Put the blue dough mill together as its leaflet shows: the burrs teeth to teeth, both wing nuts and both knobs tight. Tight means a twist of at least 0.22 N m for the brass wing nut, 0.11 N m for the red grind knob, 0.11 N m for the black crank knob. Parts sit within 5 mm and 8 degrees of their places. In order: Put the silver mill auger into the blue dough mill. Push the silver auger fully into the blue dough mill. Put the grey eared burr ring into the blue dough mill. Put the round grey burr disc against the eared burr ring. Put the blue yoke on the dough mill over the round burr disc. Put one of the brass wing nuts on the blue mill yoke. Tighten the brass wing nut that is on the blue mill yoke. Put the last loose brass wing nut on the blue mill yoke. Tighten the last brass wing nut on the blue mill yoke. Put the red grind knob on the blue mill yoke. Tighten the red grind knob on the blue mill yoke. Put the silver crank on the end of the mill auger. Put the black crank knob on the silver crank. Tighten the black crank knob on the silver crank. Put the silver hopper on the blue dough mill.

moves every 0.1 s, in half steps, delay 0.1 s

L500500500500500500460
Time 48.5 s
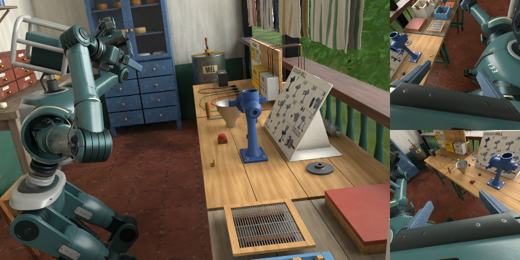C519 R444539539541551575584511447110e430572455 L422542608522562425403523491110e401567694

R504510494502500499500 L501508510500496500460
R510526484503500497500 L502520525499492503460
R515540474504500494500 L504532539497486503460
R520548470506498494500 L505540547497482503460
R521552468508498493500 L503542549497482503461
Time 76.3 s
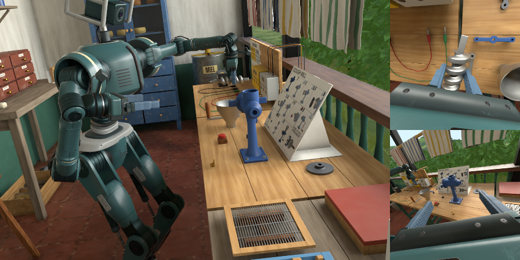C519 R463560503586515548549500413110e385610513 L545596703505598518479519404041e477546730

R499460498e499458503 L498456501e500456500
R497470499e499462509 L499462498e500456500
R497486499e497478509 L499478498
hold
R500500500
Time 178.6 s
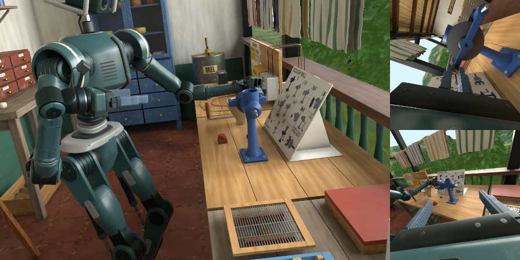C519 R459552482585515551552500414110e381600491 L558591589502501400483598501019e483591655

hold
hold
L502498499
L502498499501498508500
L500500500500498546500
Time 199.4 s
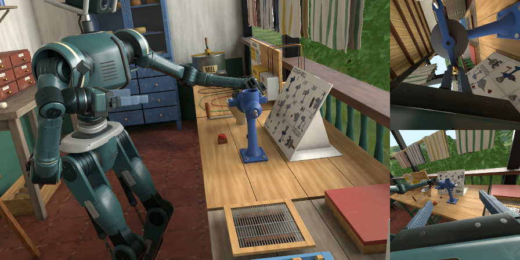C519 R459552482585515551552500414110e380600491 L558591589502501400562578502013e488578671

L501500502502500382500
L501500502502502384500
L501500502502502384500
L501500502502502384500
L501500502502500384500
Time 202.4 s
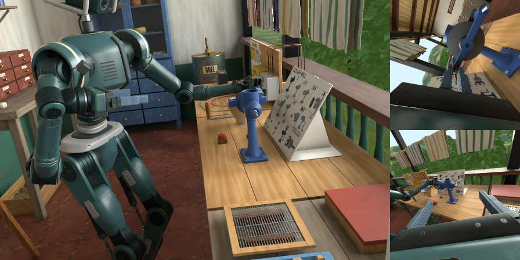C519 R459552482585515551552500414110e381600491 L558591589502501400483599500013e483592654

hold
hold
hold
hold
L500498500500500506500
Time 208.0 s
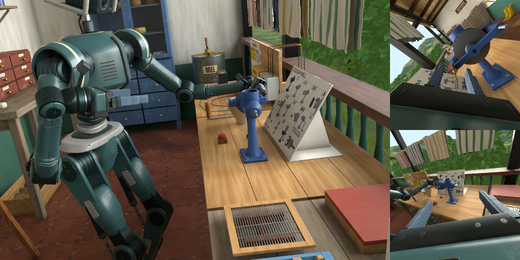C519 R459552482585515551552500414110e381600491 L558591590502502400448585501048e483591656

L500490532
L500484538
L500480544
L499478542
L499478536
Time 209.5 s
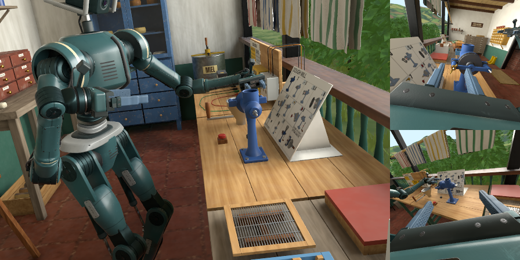C519 R459552482585515551552500414110e381600491 L557585603502501400401512498048e482587667

hold
hold
L504502507503494503494
L510506518505486509500
L514506529507478515500
L516508537508474518500
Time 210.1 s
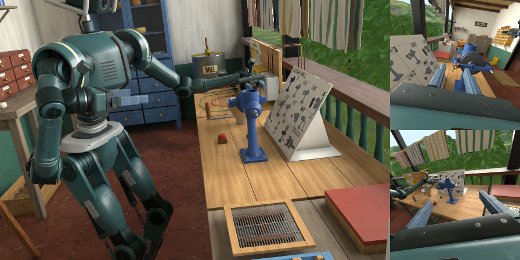C519 R459552482585515551552500415110e381600491 L559586605508504400401508492042e481588668

L519510540509470520500
L520512542509468522500
L520512544509468522500
L520512544509470522500e474494538
L519512544509470522500e478490536
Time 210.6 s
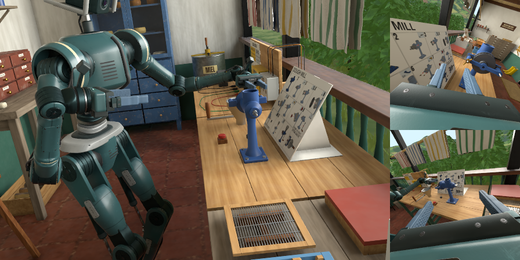C519 R459552482585515551552500415110e381600491 L564588616533515407406491466042e473588679

L519510544510468524500e479484538
L519510546511468522500e482476542
L519512546509468522500
L517514547509468522500
L517512547509468522500
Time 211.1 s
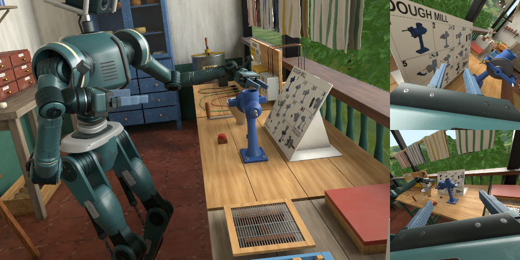C519 R459552482585515551552500415110e381600491 L569592629554533423425477438042e468581691

L517512547512470524500
L517512547510468524500
L515512548509468522500
L513514548509468522500
L513512548509468522500
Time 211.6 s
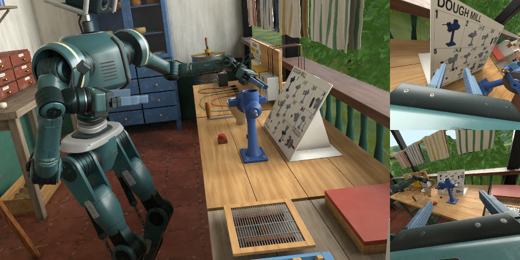C519 R459552482585515551552500414110e381600491 L572595640564550441448471420042e467572698

L513512548510468524500
L513512546509470522500
L512510544509472520500
L510508537507476517500
L507506527506482513500
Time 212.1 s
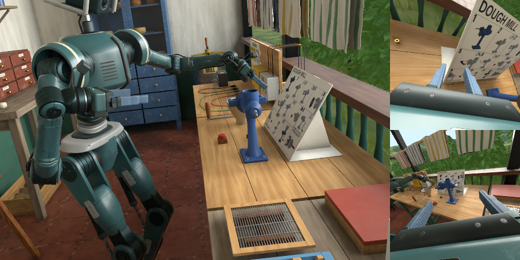C519 R459552482585515551552500414110e381600491 L576598652565567465479471407042e471565700

L502504514502490508500
L499502504501496504500
hold
hold
B501500501
B509502504
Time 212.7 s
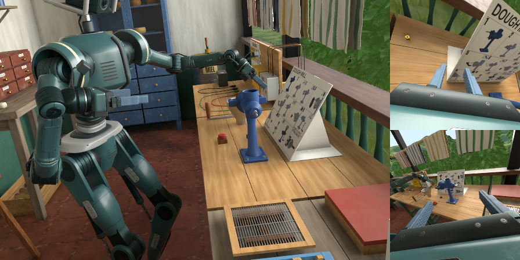C519 R459552482585515551552500415110e381600491 L576598654564570469484472405042e472564700

B523505510
B538508517
L506506500 B550511523
B556512527
B557513527
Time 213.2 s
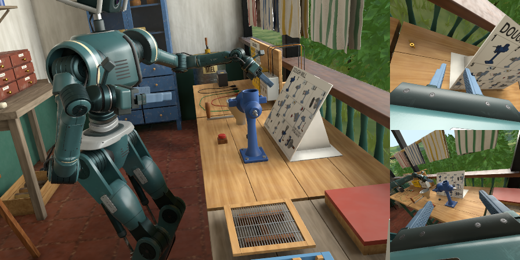C519 R477552483582515555556500417110e399600488 L587598660565570471488472405042e480564701

B551511524
B541509519
B526505513
B511502505
hold
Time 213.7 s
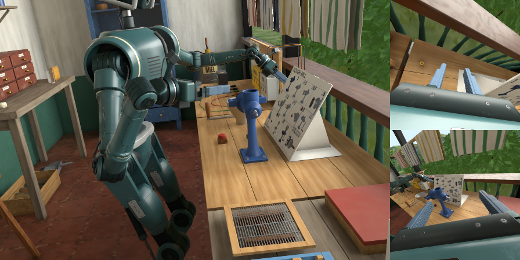C519 R510552486578515561562500422110e431600485 L606599671567570477496472404042e496564703

hold
hold
hold
hold
hold
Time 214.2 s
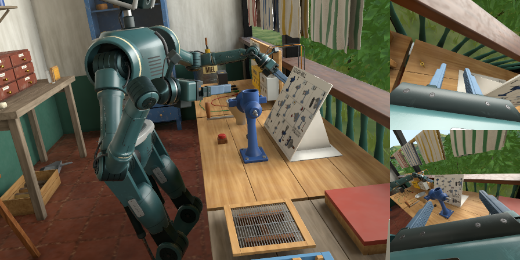C519 R510552485578515561562500421110e431600485 L605598671567570477496472404042e496564703

L502512508503494503500
L506526517504486507500
L509540527507478510500
L511546534511474513500
L512556538512470517500
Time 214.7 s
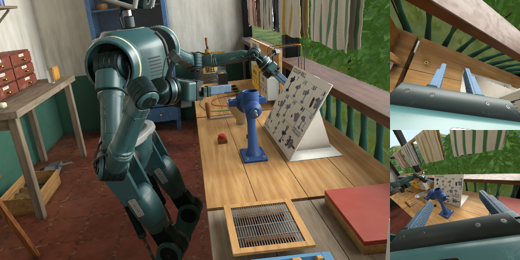C519 R510552485578515561562500421110e431600485 L606603674566573485505475403042e498566701

L511558541512468517500
L511560541512466517500
L509558541514466517500
L508556537514468517500
L507550535511472515500
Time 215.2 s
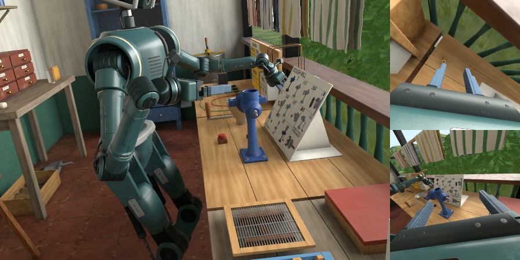C519 R510552486578515561562500421110e431600485 L609618684555583510535489407042e506571693

L507542529509476514500
L505530522507482510500
L503516510506490504500
L499506504
hold
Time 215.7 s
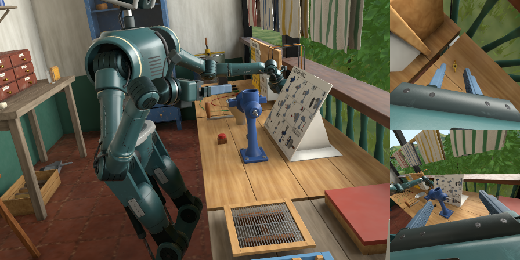C519 R510552485578515561562500421110e431600485 L611627691543587527552500415042e513574684

hold
hold
L504508501
L507518502
L511528503
L511532503
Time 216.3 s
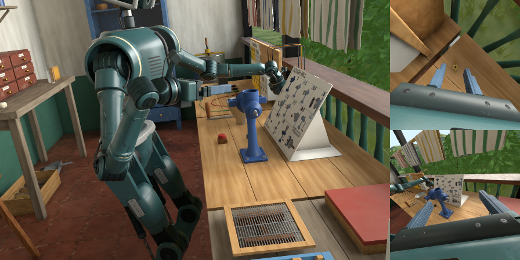C519 R510552485578515561562500421110e431600485 L611629691543587527552500415042e514574683

L512534505
L509532503
L508528504
L505522503
L503514503
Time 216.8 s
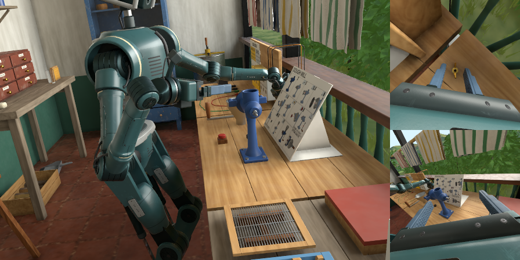C519 R510552485578515561562500421110e431600485 L614637692543587526552500415042e517575678

L502508499
L502504499498500501500
hold
hold
hold
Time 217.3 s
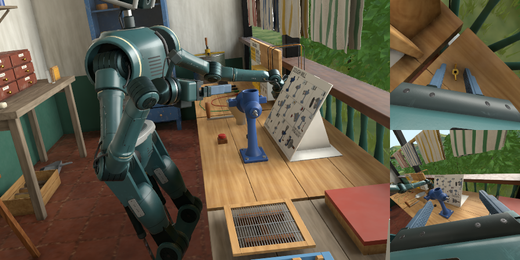C519 R510552485578515561562500421110e431600485 L615639692542587526552500415042e518575677

L498500501500500500464
hold
hold
hold
hold
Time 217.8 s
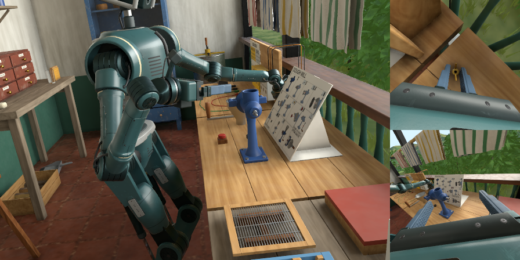C519 R510552485578515561562500421110e431600485 L614639692542587526552500415015e518575677

hold
L500492500
L500480500
L501466502
L500454500
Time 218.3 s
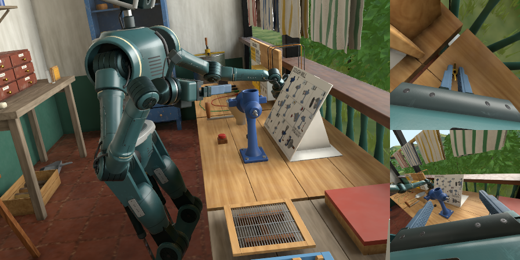C519 R510552485578515561562500421110e431600485 L614637693542587526552500415013e517575678

L500452500
L500458500
L500472500
hold
hold
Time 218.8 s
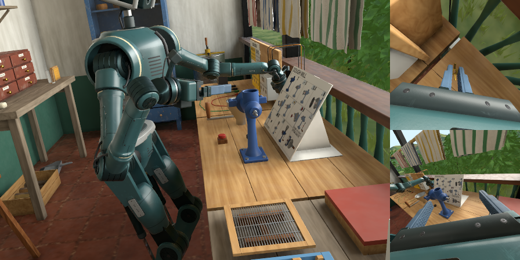C519 R510552485578515561562500421110e431600485 L614627693542587526552500415013e517572682

L500500500
hold
L496496493497502499500
L486488482491504497500
L473480469481506493500
L463470457474506492500
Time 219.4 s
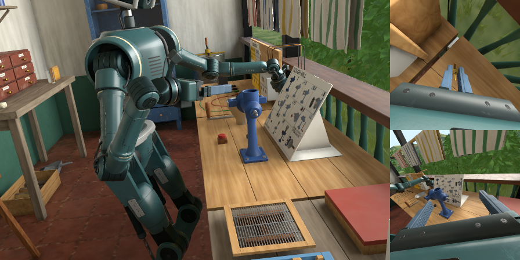C519 R510552485578515561562500421110e431600485 L613625690544587521551495414013e512573686

L456466447470508491500
L451462440465510490500e443502546
L450460436463510491500e443498544
L449458434463510491500e445490543
L448456435463512491500e446486541
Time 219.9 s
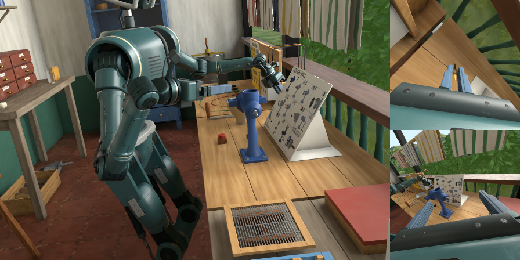C519 R510552486578515561562500422110e431600485 L600616675552585493543467416013e498572698

L448456437463512489500
L448456437463510489500
L448458437463510491500
L449458439465510490500
L451458440465510490500
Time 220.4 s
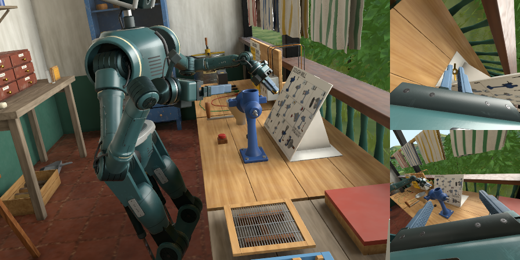C519 R510552485578515561562500422110e431600485 L588606660557574465533441427013e486569705

L458464448470508491500
L466472460477506493500
L477482476484504497500
L490490489
hold
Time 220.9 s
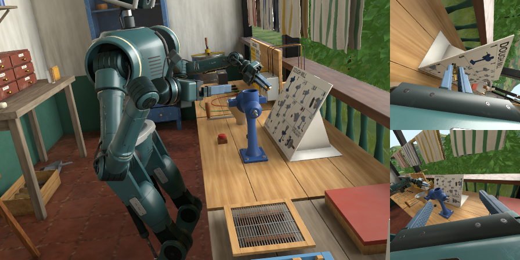C519 R510552485578515561562500422110e431600485 L578597649559560446524423441013e477573705

hold
hold
B496499500
B485495499
B470489498
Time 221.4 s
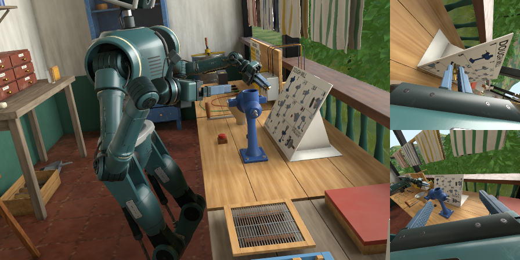C519 R509552485578515561562500421110e431600485 L577597648559560445524423442013e476573705

B456484497
B448481497
B446480497
B449481497
B458485498
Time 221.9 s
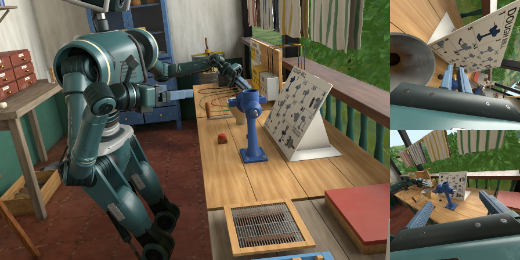C519 R480552482578515560561500421110e401600482 L550597644558559445523422441013e449573702

B472490498
hold
hold
L504504501500502500500
hold
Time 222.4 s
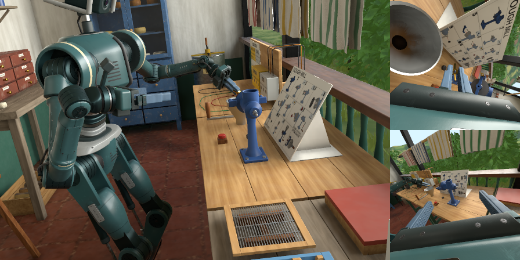C519 R472552481579515560561500421110e393600482 L543597643558560445523422441013e442573701

hold
hold
hold
L496496487493502498500
L488492470486504496500
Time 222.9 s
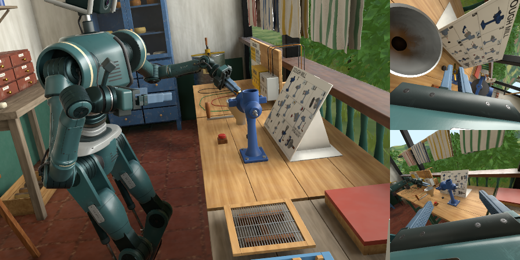C519 R472552481579515560561500421110e394600482 L543597643558559444522422441013e442574701

L483488453479506492500
L482484443474506490500
L477482434467508490500
L475480430465510490500
L475478430465510490500
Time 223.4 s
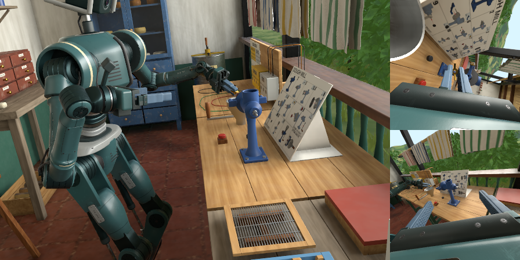C519 R472552481579515560561500421110e393600482 L537593627558537428512408462013e437585695

L475478430467510488500
L473478429467508488500
L474480431465508490500
L473486435468508491500
L475492441474508492500
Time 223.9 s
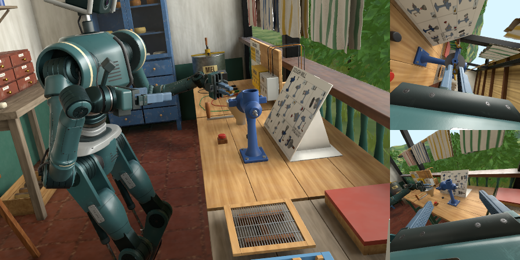C519 R472552481579515560561500421110e393600482 L531587610555508417501400491013e433598681

L475502447481506493500
L475512454488504495500
L474524460
L479526467
L484524476
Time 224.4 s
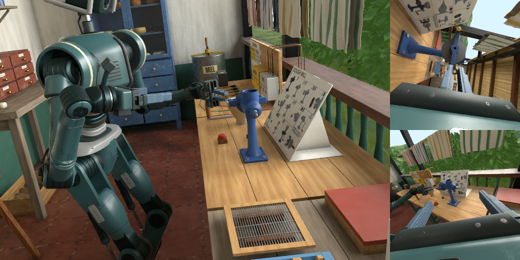C519 R472552481579515560561500421110e393600482 L525590599552498415497400501013e428604673

L488518483
L493512490
hold
L500500500
hold
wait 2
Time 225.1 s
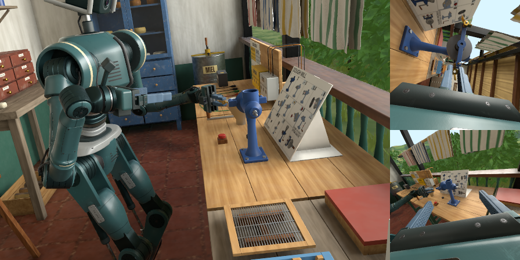C519 R472552481579515560561500421110e393600482 L523593596552498415498400500013e426605671

hold
hold
L502500499
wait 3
L504498501
L511494501
L517492501e517504493
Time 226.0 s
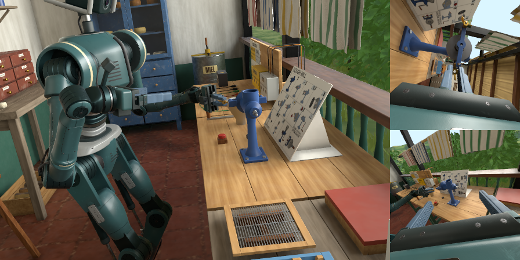C519 R472552481579515560561500421110e393600482 L524593596552498415498400500013e427605671

L519490500e521502493
L520490498
L518492496
L513494496
L509496495
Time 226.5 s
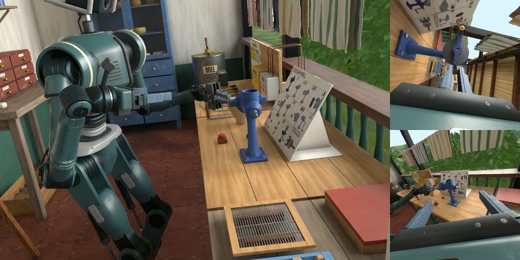C519 R472552481579515560561500421110e393600482 L528590595552498415498400500013e432605670

L504498492
L501500491
L499500492
L499500492
L499500492
